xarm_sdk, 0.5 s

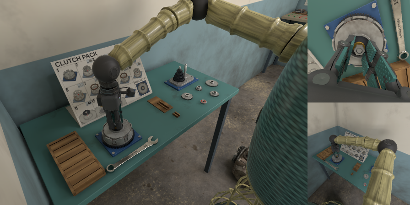R 639 198 89, -1 0 -100, -66 75 0, 26. Base. Camera 179 522 597, 51 -62 -60, -78 -63 -1
arm.set_servo_cartesian([639.3, 198.0, 89.4, 179.7, -0.2, -138.8])
arm.set_gripper_position(197)
base.move(0.0, 0.0, 0.0)

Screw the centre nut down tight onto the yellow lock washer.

arm.set_servo_cartesian([638.5, 198.1, 88.7, 179.6, -0.3, -127.3])
arm.set_gripper_position(0)
base.move(0.1, 0.0, 0.0)
